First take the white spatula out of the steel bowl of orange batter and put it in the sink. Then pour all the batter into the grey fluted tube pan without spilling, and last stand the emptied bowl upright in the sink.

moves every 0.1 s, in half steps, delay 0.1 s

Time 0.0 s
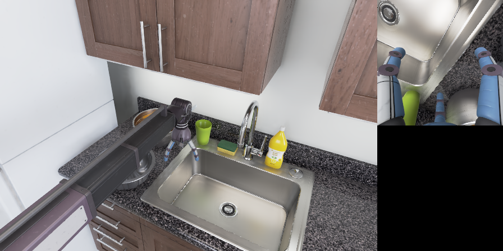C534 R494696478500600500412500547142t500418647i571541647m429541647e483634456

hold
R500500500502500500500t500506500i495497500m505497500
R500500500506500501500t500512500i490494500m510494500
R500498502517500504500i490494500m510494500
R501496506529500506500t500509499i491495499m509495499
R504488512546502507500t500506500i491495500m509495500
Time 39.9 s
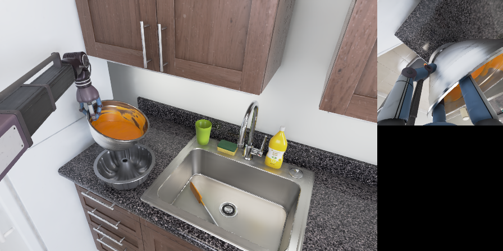C534 R401647475507600500598493481001t500484647i505500644m496498645e396586449

R462498477500520502500
R473498482500516500500
R482498488500510498500
R489498492
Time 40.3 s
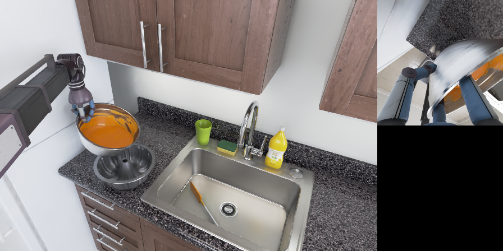C534 R395647472502600501596498471001t500484647i505500644m496498645e395585446

R493498495497502494500
hold
R500498498495500493500
R500498498495500493500
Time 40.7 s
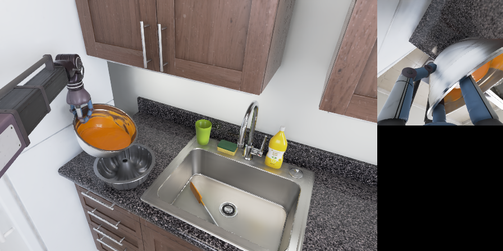C534 R394647471501600501595500469001t500484647i505500644m496498645e394585445

hold
hold
hold
hold
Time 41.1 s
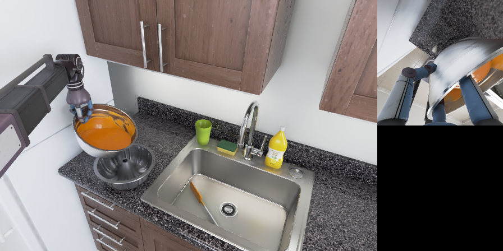C534 R394647471501600500595500469001t500484647i505500644m496498645e394585446

hold
hold
hold
hold
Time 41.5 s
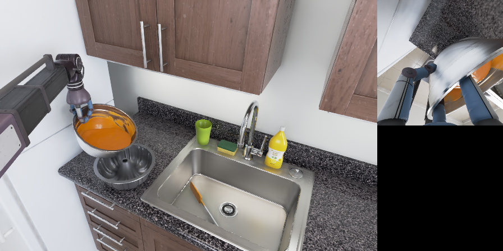C534 R394647471501600500595500469001t500484647i505500644m496498645e394585446

hold
hold
R502498498
R502498500497502494500
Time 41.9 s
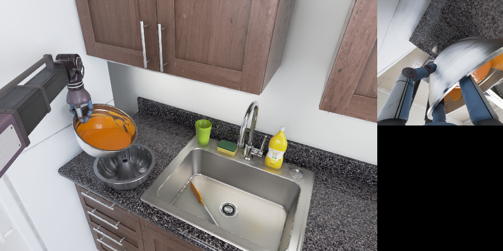C534 R394647471501600500595500469001t500484647i505500644m496498645e394585446

R506498499498502498500
R508498501500504502500
R512498502501506506500
R516496502503506508500
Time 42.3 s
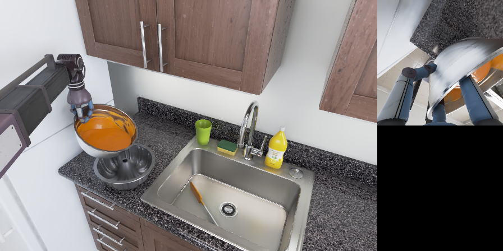C534 R394647471498600501595503468001t500484647i505500644m496498645e397585445

R519494503504508512500e547506489
R518494501506508511500e549506487
R520494501506508511500e549508487
R518494499505506509500e543508488
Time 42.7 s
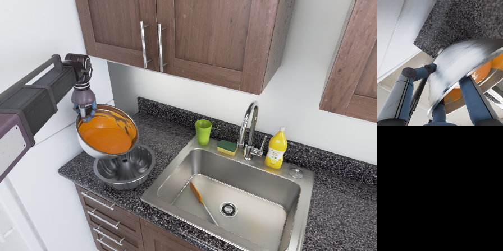C534 R397646472488599505592512464001t500484647i505500644m496499645e404585444

R516494500503506508500e539508488
R516494500503506508500e537508491
R514494500503506506500e533508491
R514494498503504506500e531510489
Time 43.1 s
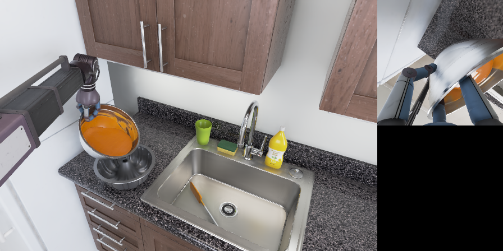C534 R399646473481598508590520462001t500485647i505500644m496499645e409585442

R514494498503504504500e529510490
R514496498501504504500e527510490
R514496498501504504500e525510492
R514496498501504504500e525510490
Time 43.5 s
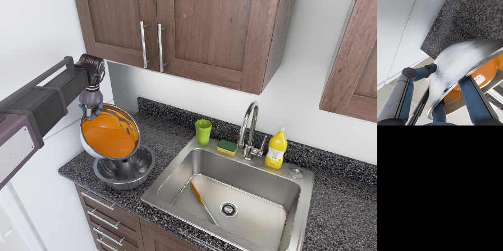C534 R401645473476596511588527461000t500485647i505500644m496499645e413585441

R514494496502504502500e525510488
R514494496502504502500e524508486
R514494496502504502500e524510486
R514494496503504504500e527510488
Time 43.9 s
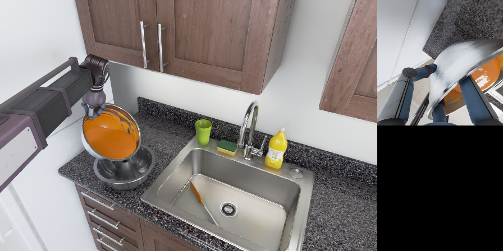C534 R403643473471595514585532459000t500485647i505500644m496499645e417585439

R516494496503504504500e527510488
R516494496503504504500e526510486
R514492496503504504500e526510486
R516492496503504506500e526510486
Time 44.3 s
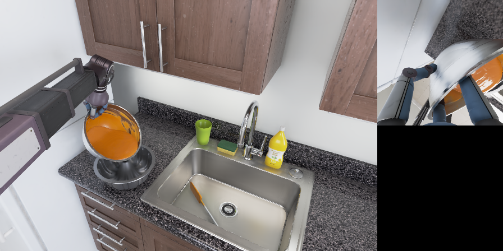C534 R405642472466593517583538459000t500485647i505500645m496499645e422585437

R516492496503504506500e528510486
R515492494503504506500e528510486
R515492494503504506500e526510484
R515490494503506506500e526510484
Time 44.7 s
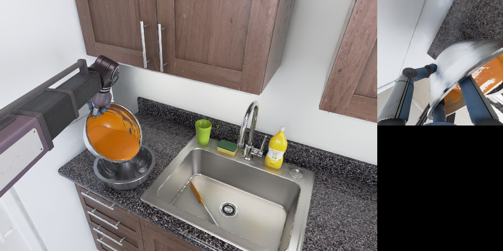C534 R407640472461589521579545458000t500485647i505500645m496499645e427585434

R515490494503506506500e526510484
R515490494503504506500e526510484
R515490492503504504500e524510484
R517490491503504504500e526510484
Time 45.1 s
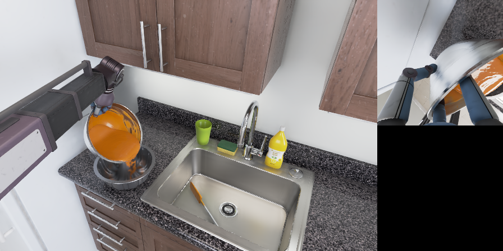C534 R409638472456587525575550457000t500486647i505501645m496499645e430585432

R517490491503504504500e526510482
R517490493503504506500e526512482
R515490494503504506500e526512482
R517490493503504506500e526512482
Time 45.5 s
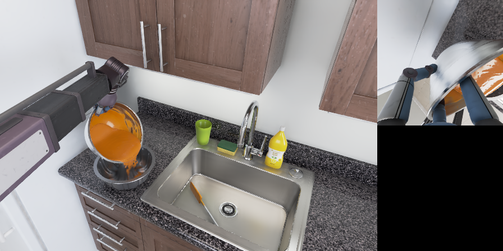C534 R411636471453584528572555458000t500486646i505501645m496500645e434585429

R517490491503504506500e525512480
R517488491505504505500e525512480
R515488492505504505500e523512478
R515488492505504505500e523512478
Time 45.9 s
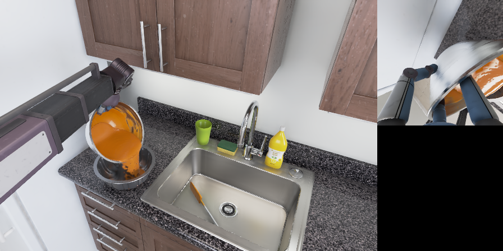C534 R414634470449580531568560458000t500487646i505501645m496500645e438585427

R517488491503504506500e523512480
R517488489503504506500e523512480
R517488489503504506500e523510478
R517486489505504505500e523512478
